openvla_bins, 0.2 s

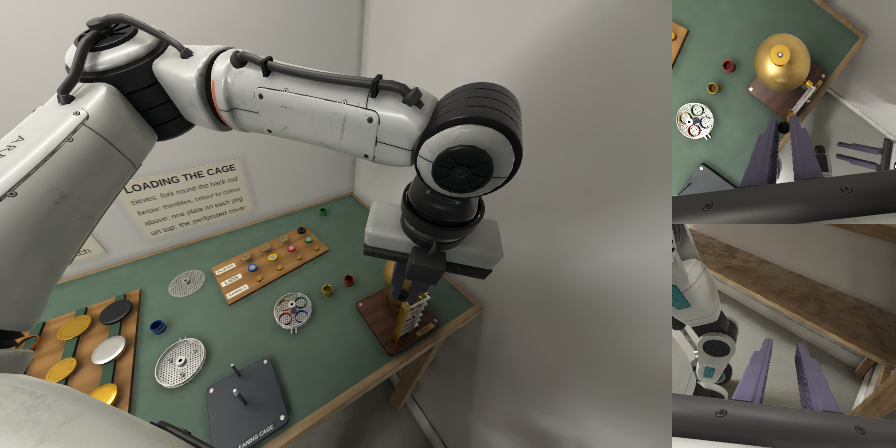R 213 496 434, -78 7 63, 49 -56 67, 30. L 106 104 369, 5 63 78, 96 18 -21, 15. Base. Camera 1361, 0 -77 -64

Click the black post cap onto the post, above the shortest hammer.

128 128 128 128 128 128 60 132 139 125 128 128 128 0 128 128 128
